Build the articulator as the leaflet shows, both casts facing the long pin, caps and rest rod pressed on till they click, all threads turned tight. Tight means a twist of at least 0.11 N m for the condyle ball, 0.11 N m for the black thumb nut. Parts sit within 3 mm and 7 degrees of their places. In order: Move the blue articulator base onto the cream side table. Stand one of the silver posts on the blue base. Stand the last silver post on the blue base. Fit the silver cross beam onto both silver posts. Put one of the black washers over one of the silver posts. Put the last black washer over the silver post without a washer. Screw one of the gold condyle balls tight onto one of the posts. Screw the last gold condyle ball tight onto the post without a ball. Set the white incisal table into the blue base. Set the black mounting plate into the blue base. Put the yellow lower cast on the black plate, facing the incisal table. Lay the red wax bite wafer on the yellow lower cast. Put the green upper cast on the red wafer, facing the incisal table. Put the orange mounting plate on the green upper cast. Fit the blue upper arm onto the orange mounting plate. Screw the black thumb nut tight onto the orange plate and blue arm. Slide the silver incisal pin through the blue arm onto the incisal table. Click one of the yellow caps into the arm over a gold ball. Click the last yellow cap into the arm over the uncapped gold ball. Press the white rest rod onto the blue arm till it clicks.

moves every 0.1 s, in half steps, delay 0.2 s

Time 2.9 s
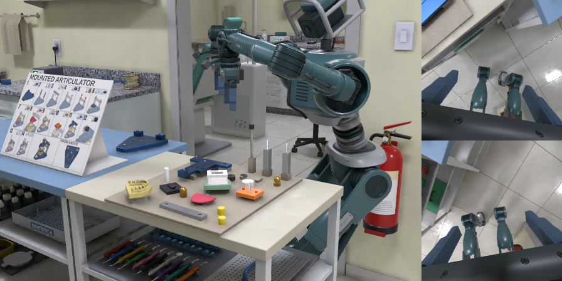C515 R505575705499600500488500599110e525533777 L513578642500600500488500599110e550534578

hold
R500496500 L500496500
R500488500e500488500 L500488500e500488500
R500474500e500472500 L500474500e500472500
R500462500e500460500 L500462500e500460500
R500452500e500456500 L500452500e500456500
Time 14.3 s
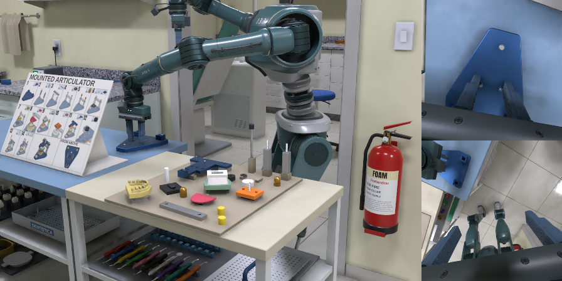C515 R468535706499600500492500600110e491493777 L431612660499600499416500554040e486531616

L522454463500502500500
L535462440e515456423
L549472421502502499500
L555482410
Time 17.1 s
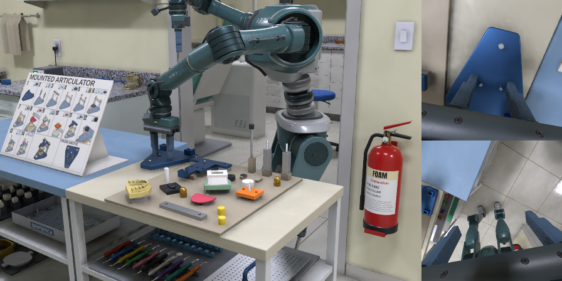C515 R468535706499600500492500600110e491493777 L459612613500600499419500558049e508521569

L502478499
L512456495
L534440483
L560438468500500500481
L577440461
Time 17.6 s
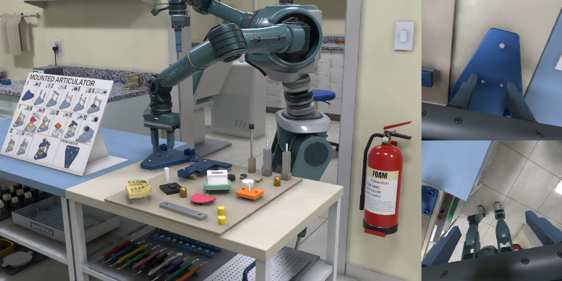C515 R468536706499600500492500600110e491493777 L460607613500600499419500558049e510519567

L586450457e589482450
L589454456
L589456456
L589456456
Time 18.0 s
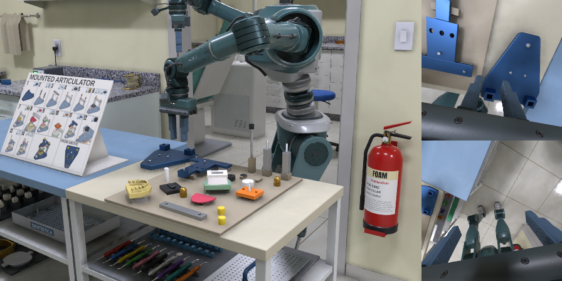C515 R468535706499600500492500600110e491493777 L475595605499600499419500558030e527515556

L589456456
L589456456
L589456454
L589456456
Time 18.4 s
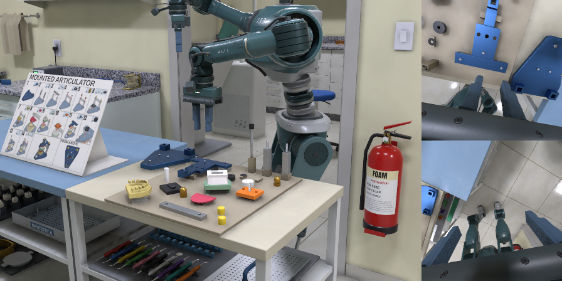C515 R468535706499600500492500600110e491493777 L494585596499600500419499558030e551518548

L589458456e622560519
L589458456
L589460456501500498500e611546540
L591474455e612522551
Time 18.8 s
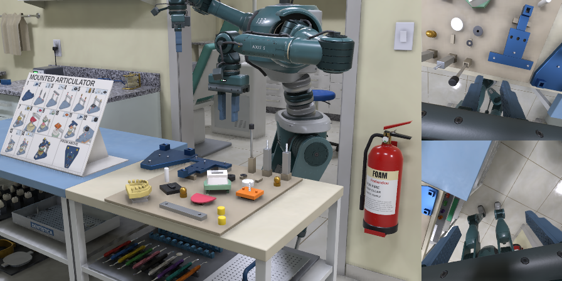C515 R468535706500600500492500600110e491493777 L513576587499600500419499558030e578528549

L589496456e615496561
L565536466e598470555
L539572476
L517576491
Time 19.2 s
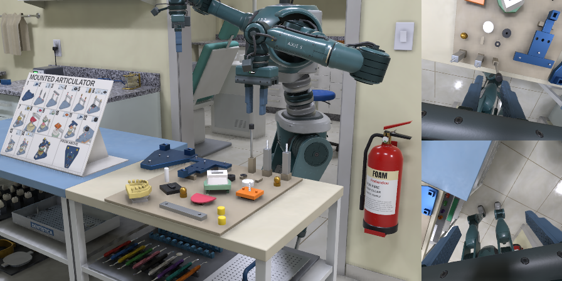C515 R468535706499600500492500600110e491493777 L532570578499600501419499558030e603535560

L505560497
L502532501
hold
hold
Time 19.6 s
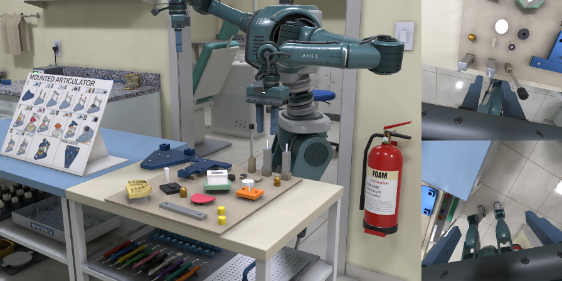C515 R468535706499600500492500600110e491493777 L537585575500600501419500558030e612530566

hold
L500516500500498500500
L501532498e500502500
L501542498e496504499
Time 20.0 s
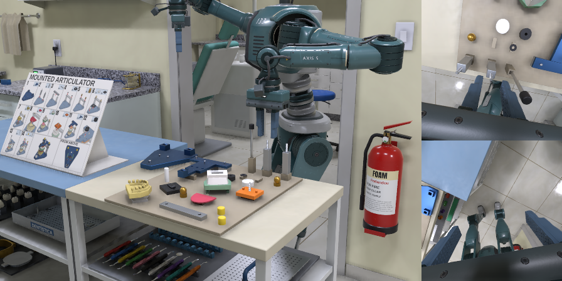C515 R468535706499600500492500600110e491493777 L537586575500600500419500558030e612530566

L501544498e494504498
L500536500
L500524500
L500512500
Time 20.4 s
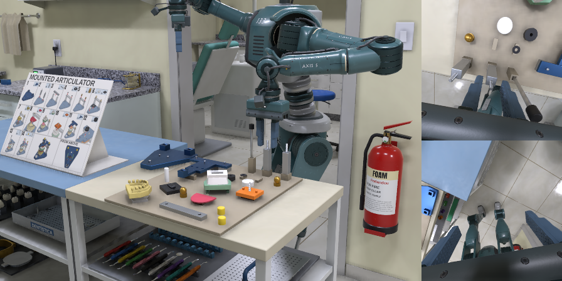C515 R468535706499600500492500600110e491493777 L537594575501600500418500558030e611530566

hold
hold
L500500500498500499470
hold
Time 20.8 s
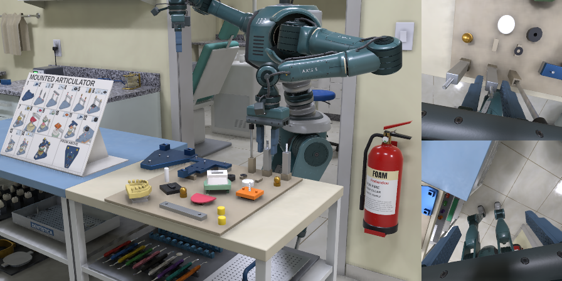C515 R468535706499600500492500600110e491493777 L537598575500600500418500558030e611530565

hold
hold
hold
hold
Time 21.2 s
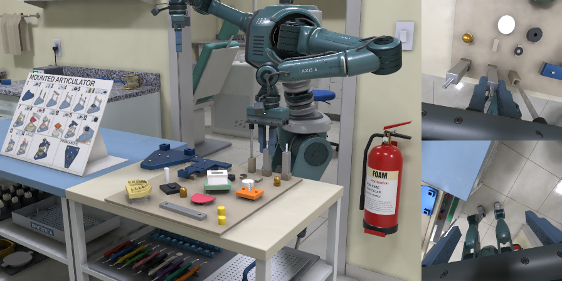C515 R468535706499600500492500600110e491493777 L537598575501600499418501557018e611530565

L500482500
L498464499
L487452496e492502493
L468448488e469506478
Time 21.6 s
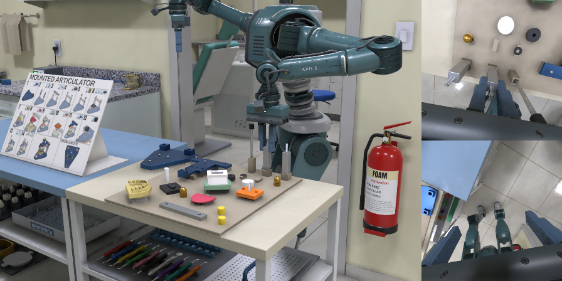C515 R468535706499600500492500600110e491493777 L537595575501600499418501558017e611530565

L439462475e438500456
L414480467e411494443
L401492480e398490444
L399498502
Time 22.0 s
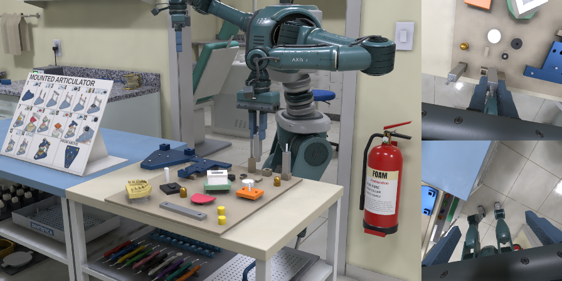C515 R468535706499600500492500600110e491493777 L528586571501600500418501557017e604530560

L410500535
L422498564
L430498579
L432500584
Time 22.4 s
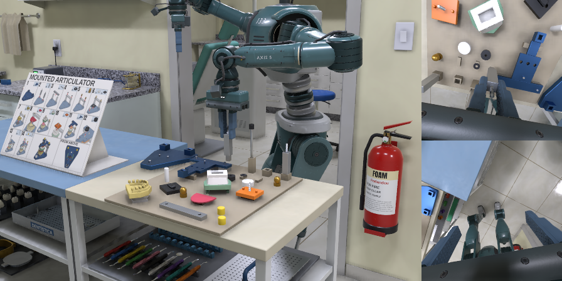C515 R468535706499600500492500600110e491493777 L508586574501600499418501557017e581526550

L434500584
L434498584
L434498584e382474522
L432498584
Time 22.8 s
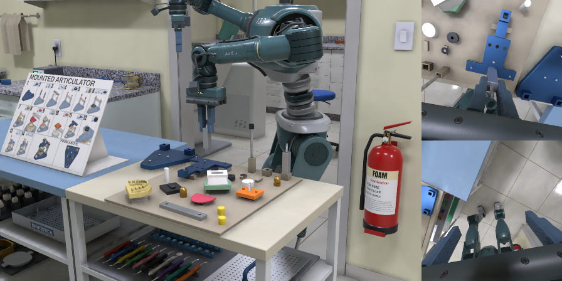C515 R468535706499600500492500600110e491493777 L493586592501600499418501557017e556521548

L431498581
L433498582
L435498583
L434498584e407488564
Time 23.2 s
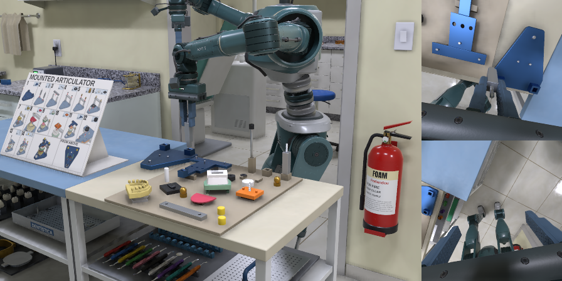C515 R468535706499600500492500600110e491493777 L479586610501600499418501557017e530516554

L435502583
L436504579
L450514560
L467520540
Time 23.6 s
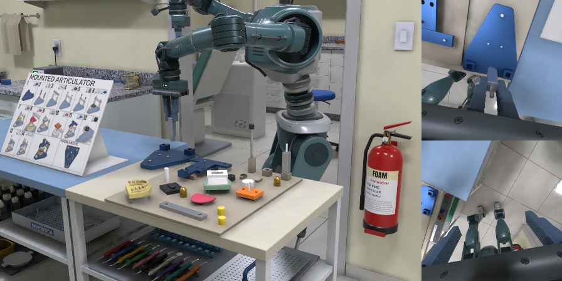C515 R468535706499600500492500600110e491493777 L464586628501600499418501557017e510514568

L484516518
hold
hold
hold
